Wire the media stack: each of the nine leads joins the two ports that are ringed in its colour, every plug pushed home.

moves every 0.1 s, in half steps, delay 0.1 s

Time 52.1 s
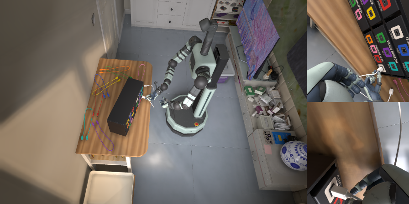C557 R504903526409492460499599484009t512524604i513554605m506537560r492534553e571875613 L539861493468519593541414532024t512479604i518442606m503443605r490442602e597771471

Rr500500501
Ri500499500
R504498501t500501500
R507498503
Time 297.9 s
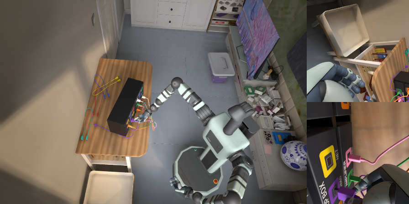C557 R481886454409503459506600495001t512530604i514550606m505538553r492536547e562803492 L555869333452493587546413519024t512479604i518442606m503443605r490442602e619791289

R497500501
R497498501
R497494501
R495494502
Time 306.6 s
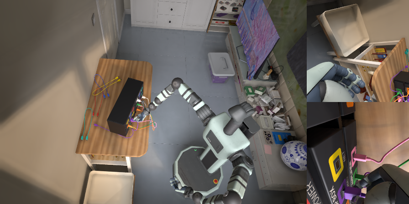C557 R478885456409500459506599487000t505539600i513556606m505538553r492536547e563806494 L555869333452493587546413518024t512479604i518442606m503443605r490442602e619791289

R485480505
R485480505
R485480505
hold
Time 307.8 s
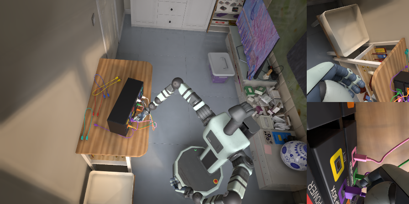C557 R478885456409500459506599487000t505540601i513557607m505538553r492536547e564806494 L555869333452493587546413518024t512479604i518442606m503443605r490442602e619791289

R500502496t510516493i506467486
R501502496t509514494i505471488
R501500496t509515494i504474490
Rt508515494i504477491
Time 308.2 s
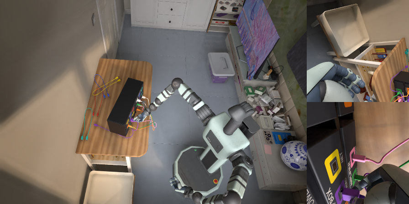C557 R479886456409498459504599486000t506534603i513552606m505538552r492537546e564808495 L555869333452493587546413519024t512479604i518442606m503443605r490442602e619791289

Rt508515495i503479492
Rt507514495
Rt506511497i502485495
Rt502505499i501495499
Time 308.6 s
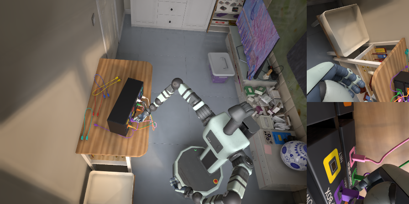C557 R479886456409497459503599486000t506533603i513551606m505538552r492537546e564808495 L555869333452493587546413519024t512479604i518442606m503443605r490442602e619791289

Rt500501499i501501500
Rt500500499
Ri500501500
Rt501499500i500501500
Rt501498500i500503500
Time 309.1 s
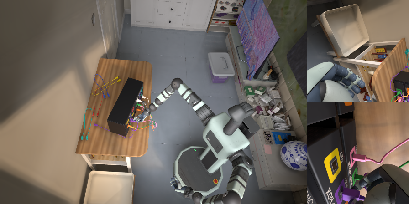C557 R478886456409497459503599486002t506531603i514554606m505538552r492537546e564808495 L555869333451493587546413519024t512479604i518442606m503443605r490442602e619791289

Rt503492501i500506499m500499503r500499503
Rt504491501i499504499m500498506r500499504
Rt505493501i499501499m500499507r500499504
Rm500499506r500499505
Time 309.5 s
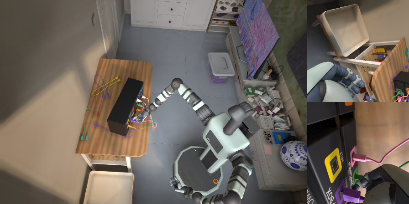C557 R478886456409497459503599486011t509524604i513558606m505536556r492536549e564808495 L555869333451493587546413519024t512479604i518442606m503443605r490442602e619791289

Rm500500503r500499504
Rm500500502r500499504
Rm500500502r500499503
R504496500i500499500
R512498496t501500500m500501501
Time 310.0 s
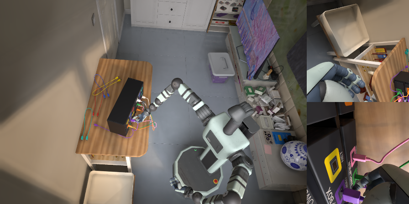C557 R478886456409497459503599486012t512522604i513558605m505536561r492534554e564808495 L555869333451493587546413519024t512479604i518442606m503443605r490442602e619791289

R522500494m500501501
R525502493
R523502492
R517500496
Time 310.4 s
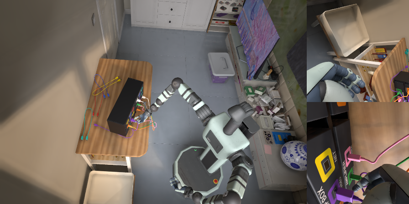C557 R482887454409497459503599486012t513522604i513557605m505536562r492534555e564807495 L555869333452493587546413519024t512479604i518442606m503443605r490442602e619791289

R507498499
R503498499
hold
hold
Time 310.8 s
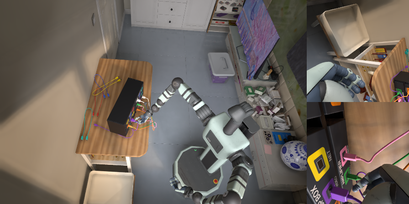C557 R483887454409497459503599487012t513522604i513557605m505536562r492534555e564807495 L555869333451493587546413519024t512479604i518442606m503443605r490442602e619791289

hold
R503496499507500503500t500503500i500497500
R501494496516500509500t500504500i500495500
R501494496514500508500i500495500
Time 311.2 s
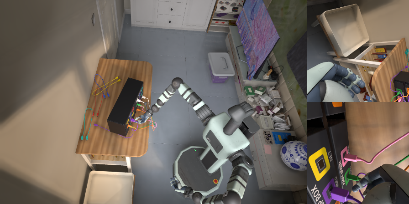C557 R483887454409497459501600490010t513523604i513556605m505536562r492534555e564806495 L555869333452493587546413519024t512479604i518442606m503443605r490442602e619791289

R503494497511500504500t500504500i500495500
Rt500503500i500495500
Rt500503500i501495500
Rt500504500i501494500
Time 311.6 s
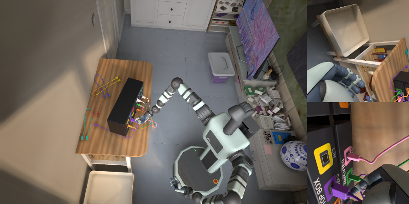C557 R483886453409497459498600497003t513527604i513550606m505537562r492534555e563805494 L555869333451493587546413519024t512479604i518442606m503443605r490442602e619791289

Ri501494500
R502498501t500504500i501494499
Rt500501500i500497499
Rt500507498i501491497m500500499r500500499
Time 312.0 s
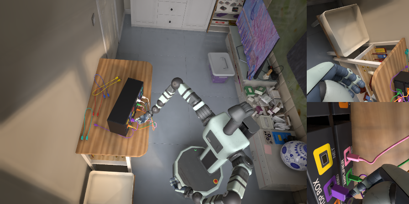C557 R483886453409497459499600497000t513529605i514546606m505537562r492534555e563806494 L555869333452493587546413519024t512479604i518442606m503443605r490442602e619791289

Rt501512496i502487495m500500497r500500497
Rt501514495i503485494
Ri503485494m500500497
Rt501515495i502484493m500500497r500500498
R496496505501498503500r500500498
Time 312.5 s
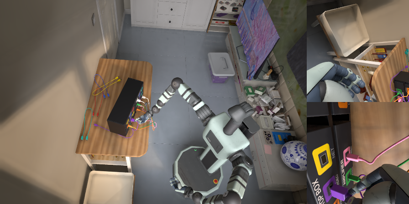C557 R483887453409498459499600497000t514531604i517544606m505537559r492534553e563806494 L555869333451493587546413519024t512479604i518442606m503443605r490442602e619791289

R494500509500496504500m500500497r500500498
R494498509r500500498
R491494507
R487492506m500500498r500500498
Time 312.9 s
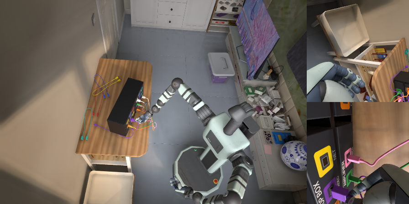C557 R483887454410496457498600497000t511531604i514544606m505537556r492534551e564807494 L555869333452493587546413518024t512479604i518442606m503443605r490442602e619791289

R483492504
R481490505
R478488506m500501498r500501499
R476488505
